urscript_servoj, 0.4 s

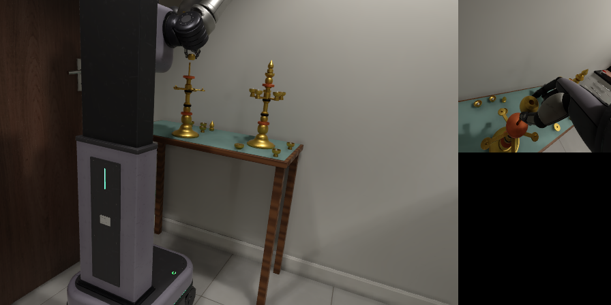R joints 141 19 67 129 89 83 -17, 404 22 1142, 35 28 -90, 63 -78 0, 19, tips 12 17 105, 12 59 105, 5 38 53, -8 36 47. Torso joints 839. Base. Camera -908 -721 1089, 90 35 -25, 38 -92 10
servoj([2.4630, 0.3269, 1.1735, 2.2516, 1.5465, 1.4478, -0.2977])
rq_move(196)
set_thumb([0.012, 0.017, 0.105])
set_index([0.012, 0.059, 0.105])
set_middle([0.005, 0.038, 0.053])
set_ring([-0.008, 0.036, 0.047])
set_torso([0.839])
set_base([0.000, 0.000, 0.0000])

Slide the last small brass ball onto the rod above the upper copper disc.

servoj([2.4584, 0.3112, 1.1850, 2.2556, 1.5550, 1.4456, -0.2830])
rq_move(244)
set_thumb([0.014, 0.036, 0.100])
set_index([0.015, 0.041, 0.100])
set_ring([-0.008, 0.036, 0.046])
